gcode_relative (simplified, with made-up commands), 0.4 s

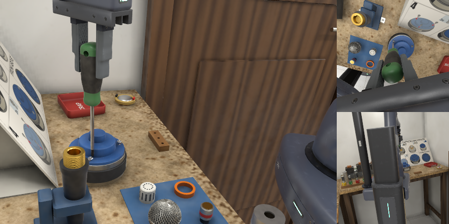R 519 6 226, -1 0 -100, 87 -49 0, 33. Camera 401 496 392, -1 -91 -42, -99 -3 11

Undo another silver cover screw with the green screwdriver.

G91 G1 X1.7 Y-0.2 Z0.3 A-0.2 B-0.4 C-49.3 S23.4
